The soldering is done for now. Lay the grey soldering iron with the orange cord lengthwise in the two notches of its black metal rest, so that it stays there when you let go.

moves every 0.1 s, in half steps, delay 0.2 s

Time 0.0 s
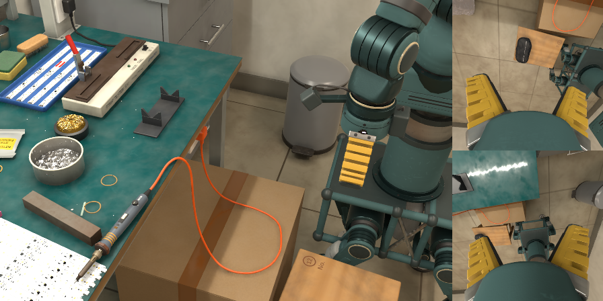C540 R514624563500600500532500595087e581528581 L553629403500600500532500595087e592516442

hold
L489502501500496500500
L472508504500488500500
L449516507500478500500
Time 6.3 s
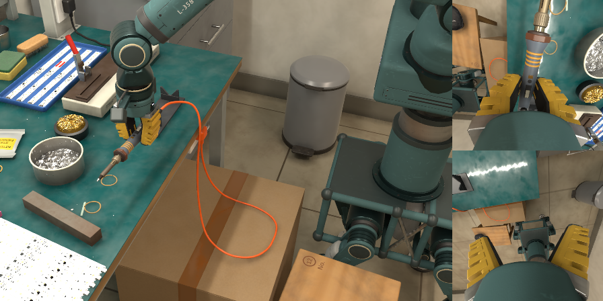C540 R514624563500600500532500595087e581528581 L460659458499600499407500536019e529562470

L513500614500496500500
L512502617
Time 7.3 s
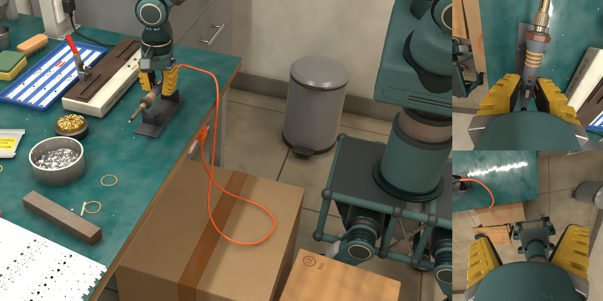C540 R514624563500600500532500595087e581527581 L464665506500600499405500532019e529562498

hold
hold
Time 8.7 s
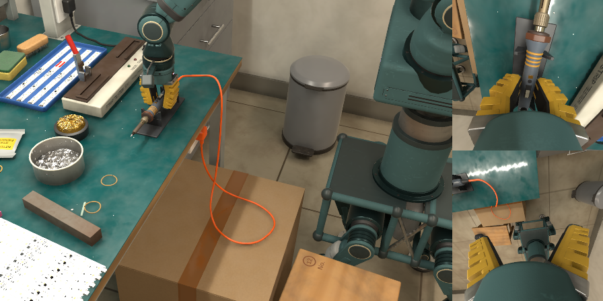C540 R514624563500600500532500595087e581527581 L465674506500600499405500532019e527568499

hold
L500500500500500500533
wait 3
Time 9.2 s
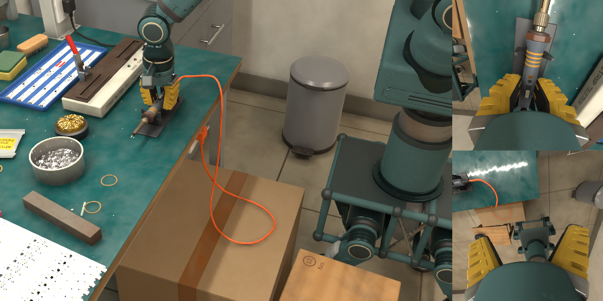C540 R514624563500600500532500595087e581527581 L465675506500600500405500532019e527568499

hold
hold
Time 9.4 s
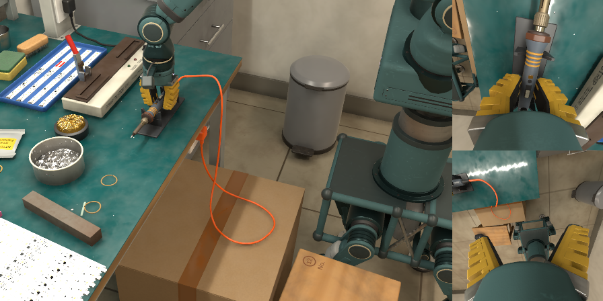C540 R514624563500600500532500595087e581527581 L465674506500600500405500532019e527568499

hold
hold
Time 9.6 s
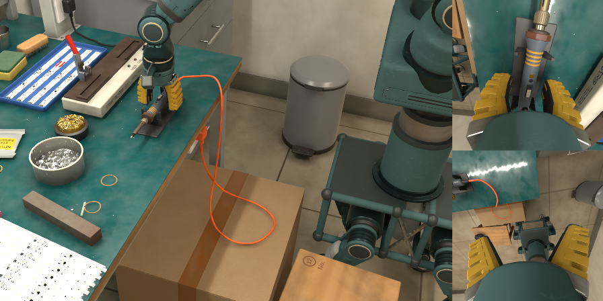C540 R514624563500600500532500595087e581527581 L465675506500600500405500532049e527568499

L500498500500500500515
L500484500
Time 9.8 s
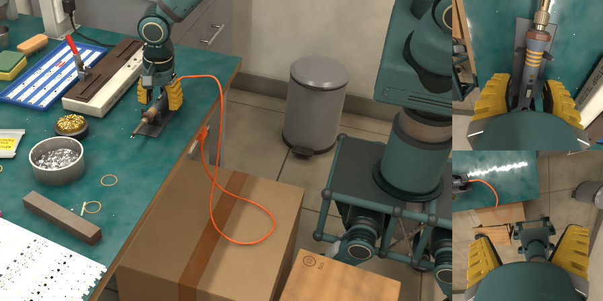C540 R514624563500600500532500595087e581527581 L465675506499600499405500532049e527568499

L500464500500500500516
L500434500
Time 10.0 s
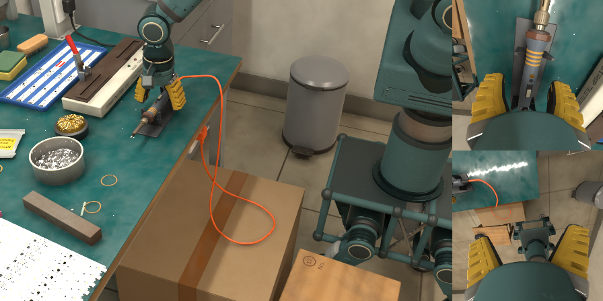C540 R514624563500600500532500595087e581527581 L465674506500600499405500532064e527568499

L500410500500500500507e521438488
L498398501e526434486
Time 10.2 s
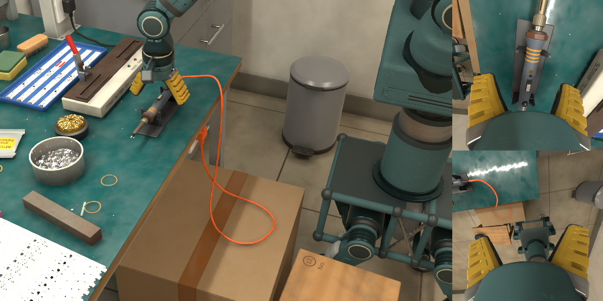C540 R514624563500600500532500595087e581528581 L465671506499600500405500532079e528566498

L500398500
L501422502
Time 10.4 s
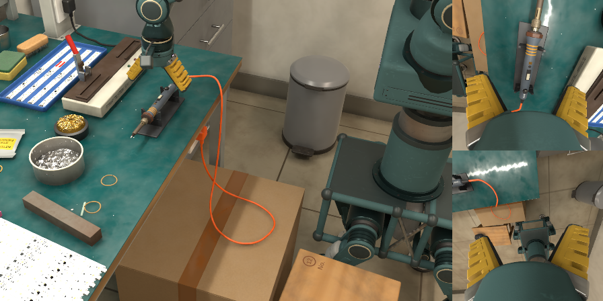C540 R514624563500600500532500595087e581527581 L465662506499600500405499532087e530560498

L500446500
L500476500
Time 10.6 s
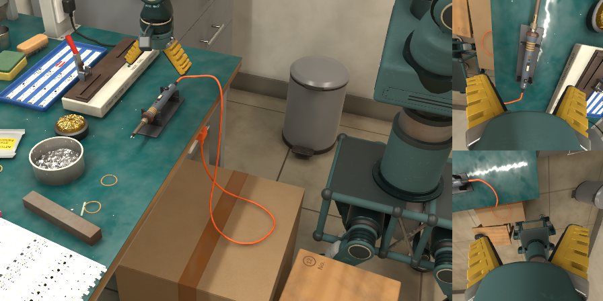C540 R514624563500600500532500595087e581528581 L465649506499600500405499532087e533553496

hold
hold
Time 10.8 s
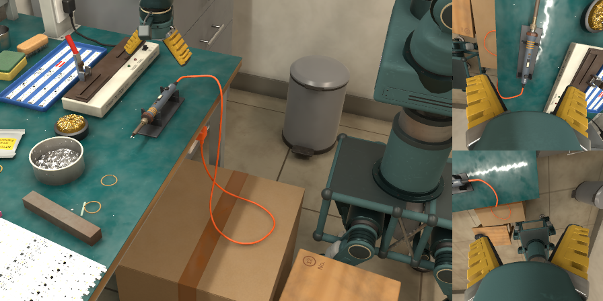C540 R514624563500600500532500595087e581528581 L465646506499600500405499532087e535550496

hold
hold
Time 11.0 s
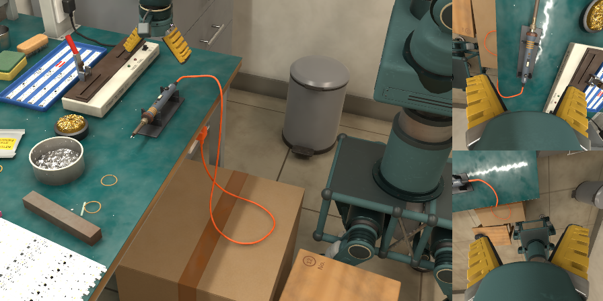C540 R514624563500600500532500595087e581528581 L465644506499600500405499532087e535549496

hold
hold
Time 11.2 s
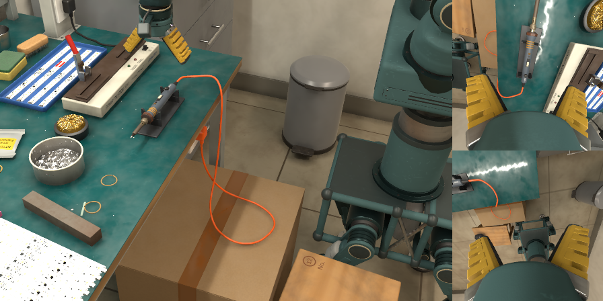C540 R514624563500600500532500595087e581527581 L465645506499600500405500532087e535549496

hold
hold
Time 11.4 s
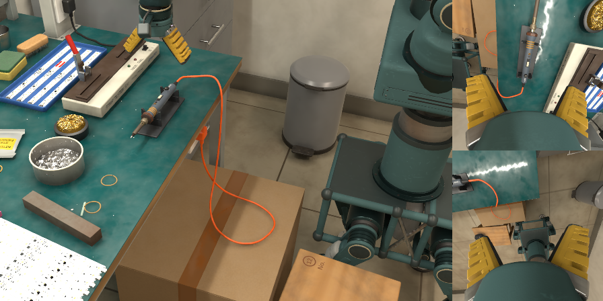C540 R514624563500600500532500595087e581527581 L465645506499600500405500532087e535549496

hold
hold
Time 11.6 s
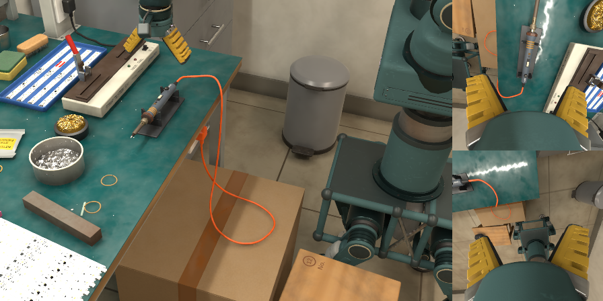C540 R514624563500600500532500595087e581527581 L465645506499600500405500532087e535549496

done
